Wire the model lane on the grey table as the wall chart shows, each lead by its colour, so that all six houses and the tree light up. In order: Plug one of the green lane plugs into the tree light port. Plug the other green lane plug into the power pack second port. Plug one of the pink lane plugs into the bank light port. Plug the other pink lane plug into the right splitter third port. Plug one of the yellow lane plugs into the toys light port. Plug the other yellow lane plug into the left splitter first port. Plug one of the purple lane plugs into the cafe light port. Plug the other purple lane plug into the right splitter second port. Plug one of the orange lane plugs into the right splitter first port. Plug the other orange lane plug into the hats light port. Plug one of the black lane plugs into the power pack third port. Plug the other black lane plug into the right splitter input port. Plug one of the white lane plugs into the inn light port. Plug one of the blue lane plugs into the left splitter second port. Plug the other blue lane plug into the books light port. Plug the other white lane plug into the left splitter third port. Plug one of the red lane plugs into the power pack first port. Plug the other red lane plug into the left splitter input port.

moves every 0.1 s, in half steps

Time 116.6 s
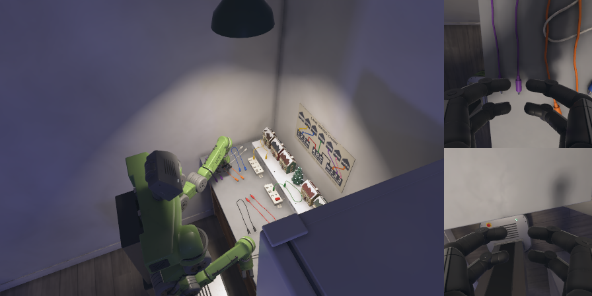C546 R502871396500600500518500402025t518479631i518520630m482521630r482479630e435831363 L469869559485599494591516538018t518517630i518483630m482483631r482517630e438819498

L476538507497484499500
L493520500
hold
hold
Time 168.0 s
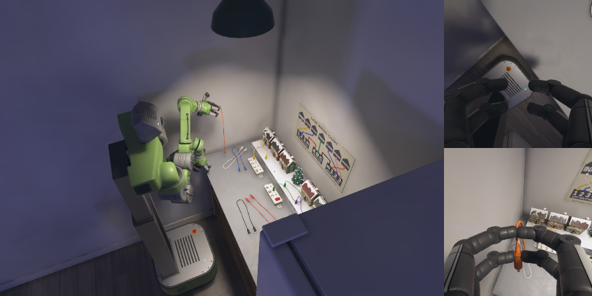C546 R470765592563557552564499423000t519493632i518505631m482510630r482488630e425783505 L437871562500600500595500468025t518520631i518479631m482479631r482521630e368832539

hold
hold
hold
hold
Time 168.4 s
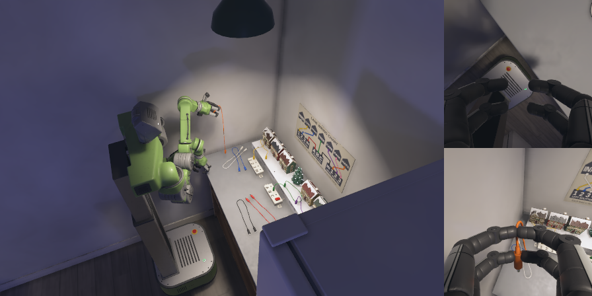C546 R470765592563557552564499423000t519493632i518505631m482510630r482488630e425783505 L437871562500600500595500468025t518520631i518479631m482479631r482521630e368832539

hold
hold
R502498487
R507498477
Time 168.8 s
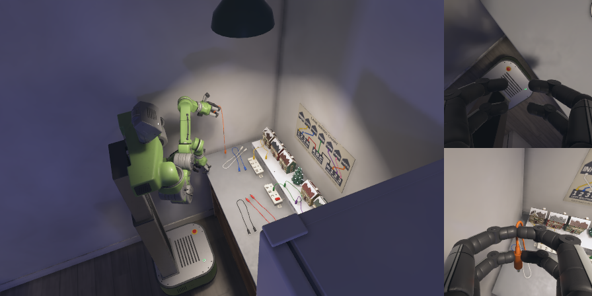C546 R470765591563557552564499423000t519493632i518505631m482510630r482488630e425783505 L437871562500600500595500468025t518520631i518479631m482479631r482521630e368832539

R514498461
R519498449
R523498440501504497500
R523498436504510495500
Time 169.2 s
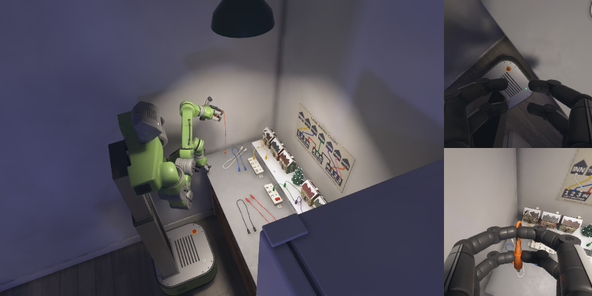C546 R475765581564556552563499423000t519493632i518505631m482510630r482488630e427787499 L437871562500600500595500468025t518520631i518479631m482479631r482521630e368832539

R526498429507518491500
R530498420507526489500
R534498404508532486500
R540498391507534484500
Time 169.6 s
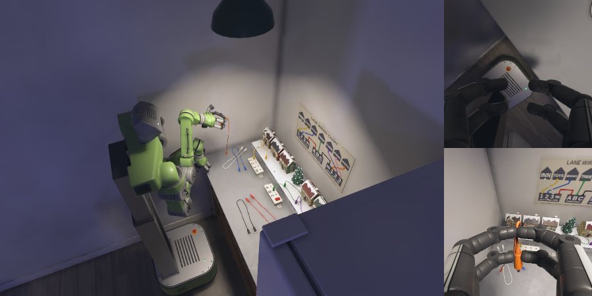C546 R482764562578547543548500412000t519493632i518505631m482510630r482488630e426797493 L437871562500600500595500468025t518520631i518479631m482479631r482521630e368832539

R544498381506536483500
R546498376506536483500i500470473
R547498375504536484500
R547500378503536482500
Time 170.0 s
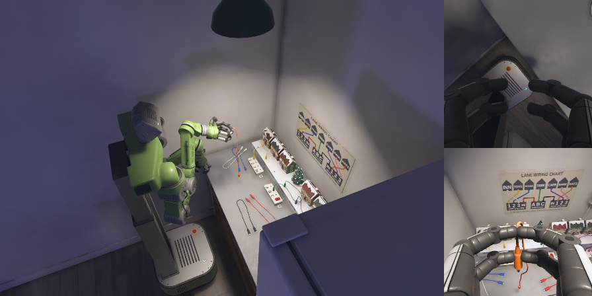C546 R493763536591534524526500403000t519493632i518505632m482510630r482488630e427807485 L437871562500600500595500468025t518520631i518479631m482479631r482521630e368832539

R547500378502538483500
R547500378501538486500
R547500378501536486500
R545502379500536484500
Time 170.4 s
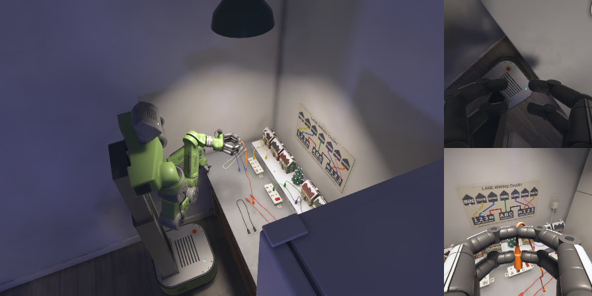C546 R503763510597523501501500400000t519494632i518505632m482510630r482488630e428815476 L437871562500600500595500468025t518520631i518479631m482479631r482521630e368832539

R544504377498536485500
R545504379497536488500
R547504378497536488500
R546504380498536489500
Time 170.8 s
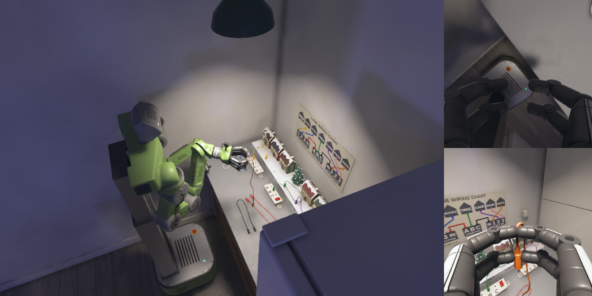C546 R512764487597515480480500402000t519494632i518505632m482510630r482488630e430821468 L437871562500600500595500468025t518520631i518479631m482479631r482521630e368832539

R546506380497536490500
R544508386496536493500
R542512397497536495500
R536516412498534497500
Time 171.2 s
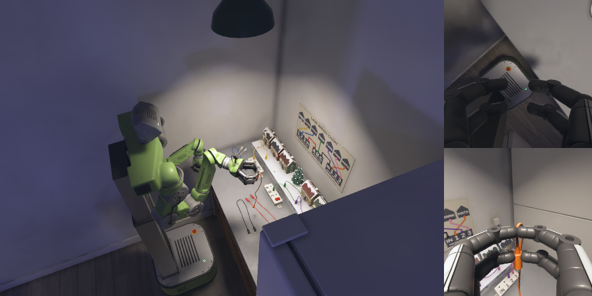C546 R523766460588509453453500412000t519494632i518505632m482510630r482488630e434824464 L437871562500600500595500468025t518520631i518479631m482479631r482521630e368832539

R530524429499534498500
R526534438499532498500
R524564442500526500500t499521482
R521592446500518500500
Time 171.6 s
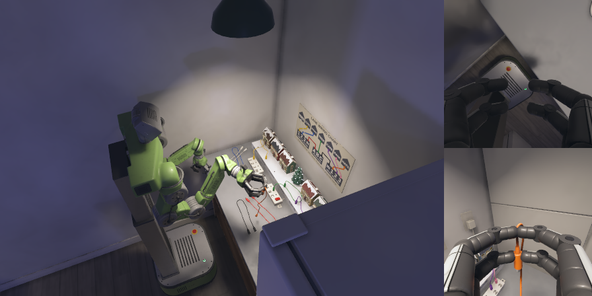C546 R528777446576509436436500423000t518494631i518505632m482510630r482488630e436827462 L437871562500600500595500468025t518520631i518479631m482479631r482521630e368832539

R520614458i500470472
R517622474
R524622498500494500500
R536618518500488500500
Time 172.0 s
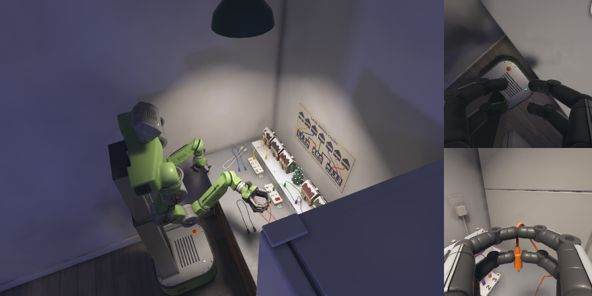C546 R534803442577509437437500423000t518494631i518505632m482510630r482488630e427837455 L437871562500600500595500468025t518520631i518479631m482479631r482521630e368832539

R550610533503484501500
R563600544503482501500
R573592550502480503500
R580586550503480505500
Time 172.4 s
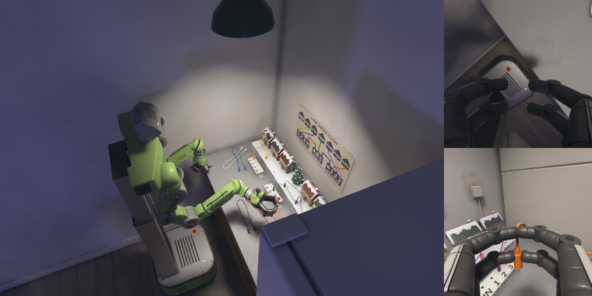C546 R548824452584511447447500415000t518494631i518505632m482510630r482488630e428842455 L437871562500600500595500468025t518520631i518479631m482479631r482521630e368832539

R586580547503480505500
R590576542502482503500
R593576529499484498500
R591576514498486492500
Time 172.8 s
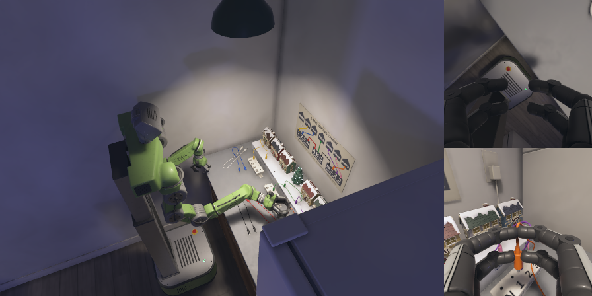C546 R568842460589511456456500410000t518494632i518505632m482510630r482488630e439843459 L437871562500600500595500468025t518520631i518479631m482479631r482521630e368832539

R578582498497490490500
R559582491496494489500
R533566490
R513544495498498497500
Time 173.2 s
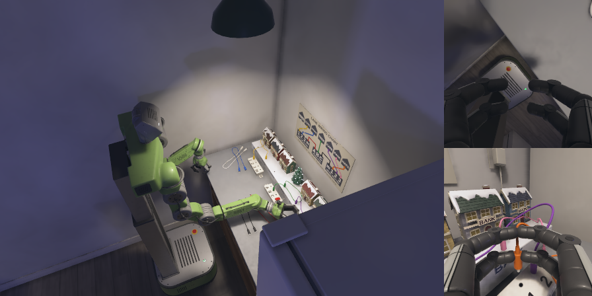C546 R579857458591504459459500409000t518494632i518505632m482510630r482488630e449845461 L437871562500600500595500468025t518520631i518479631m482479631r482521630e368832538

R503520498
hold
hold
hold
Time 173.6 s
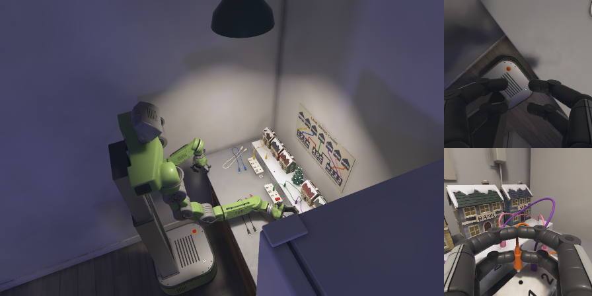C546 R580859458591504459459500409000t518494632i518505632m482510630r482488630e450845461 L437871562500600500595500468025t518520631i518479631m482479631r482521630e368832538

hold
hold
hold
hold
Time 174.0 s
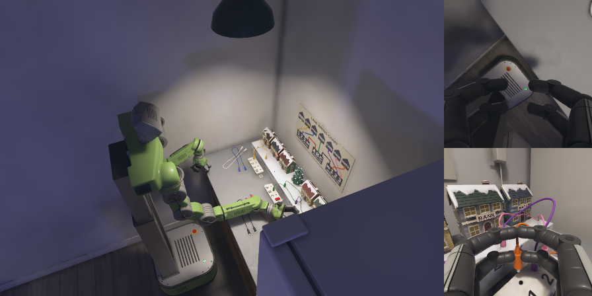C546 R580859458591504459459500409000t518494632i518505632m482510630r482488630e450845461 L437871562500600500595500468025t518520631i518479631m482479631r482521630e368832539

hold
R493506500
R487516498
R490520499499500498500
